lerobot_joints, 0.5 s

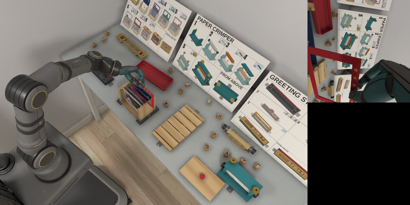R joints -1 13 9 111 -81 57 51, 509 -102 232, -10 -80 -59, 98 -16 6, 0, tips 13 34 104, 14 46 105, 6 37 60. Torso joints 542. Base. Camera 55 -513 1079, 42 32 -85, 61 -79 1
{"j1.pos": -0.6, "j2.pos": 12.5, "j3.pos": 9.2, "j4.pos": 111.5, "j5.pos": -81.5, "j6.pos": 56.9, "j7.pos": 51.5, "grip.pos": 0, "thumb_x.pos": 12.5, "thumb_y.pos": 33.7, "thumb_z.pos": 104.1, "index_x.pos": 13.6, "index_y.pos": 45.8, "index_z.pos": 105.2, "middle_x.pos": 5.6, "middle_y.pos": 36.7, "middle_z.pos": 60.0, "t1.pos": 542.3, "forward.pos": 0.0, "left.pos": 0.0, "turn_left.pos": 0.0}

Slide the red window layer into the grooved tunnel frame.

{"j1.pos": -7.4, "j2.pos": 11.9, "j3.pos": 13.2, "j4.pos": 116.5, "j5.pos": -81.7, "j6.pos": 65.9, "j7.pos": 60.8, "grip.pos": 0, "thumb_x.pos": 12.7, "thumb_y.pos": 35.4, "thumb_z.pos": 103.6, "index_x.pos": 13.7, "index_y.pos": 44.1, "index_z.pos": 104.6, "middle_x.pos": 5.5, "middle_y.pos": 36.6, "middle_z.pos": 60.3, "t1.pos": 542.3, "forward.pos": 0.1, "left.pos": 0.1, "turn_left.pos": 0.0}
